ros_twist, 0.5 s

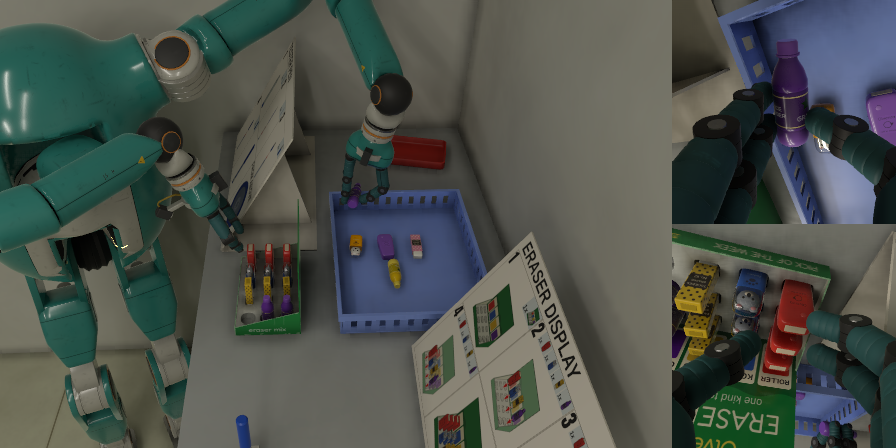R 265 244 104, 13 39 -91, -99 13 -9, 28, tips 0 -23 145, 12 22 146, -12 22 147. L 233 501 100, -16 -20 -97, 67 70 -25, 17, tips 0 22 144, 12 -14 156, -12 -10 156. Base. Camera 1104 35 862, -68 34 -65, 43 90 2

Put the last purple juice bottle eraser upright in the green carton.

right_twist: {linear: {x: 0.097, y: -0.006, z: 0.065}, angular: {x: 0.22, y: 0.16, z: -0.26}}
right_gripper: {position: 0.020}
right_thumb: {thumb_x: 0.000, thumb_y: 0.006, thumb_z: -0.001}
right_index: {index_x: 0.000, index_y: -0.002, index_z: 0.001}
right_middle: {middle_x: 0.000, middle_y: -0.004, middle_z: -0.001}
left_twist: {linear: {x: 0.110, y: -0.071, z: 0.050}, angular: {x: -0.13, y: -0.64, z: -1.22}}
left_gripper: {position: 0.002}
left_thumb: {thumb_x: 0.000, thumb_y: 0.000, thumb_z: 0.000}
left_index: {index_x: 0.000, index_y: 0.000, index_z: 0.000}
left_middle: {middle_x: 0.000, middle_y: 0.000, middle_z: 0.000}
cmd_vel: {linear: {x: 0.000, y: 0.000}, angular: {z: 0.000}}
